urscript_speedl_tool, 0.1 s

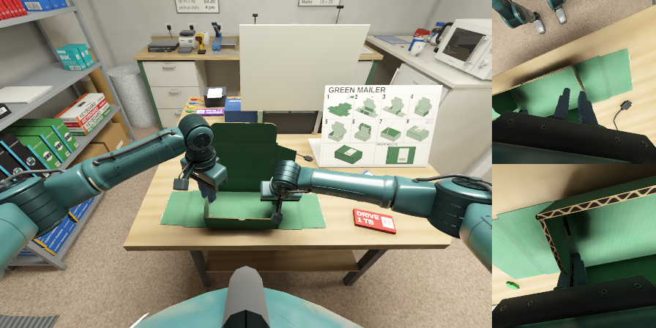R 97 543 412, 0 93 37, -100 0 1, 2. L -103 452 361, 0 100 0, -82 0 57, 17. Base. Head 0 43. Camera 561, 0 68 73, 100 0 0

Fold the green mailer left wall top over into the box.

speedl(in_tool([0.000, 0.000, 0.000, 0.00, 0.00, 0.00]), a=5) # right
rq_move(255) # right
speedl(in_tool([0.042, 0.100, -0.003, 0.01, 0.01, -1.56]), a=5) # left
rq_move(254) # left
set_base([0.000, 0.000, 0.00])
set_head([0.00, 0.00])
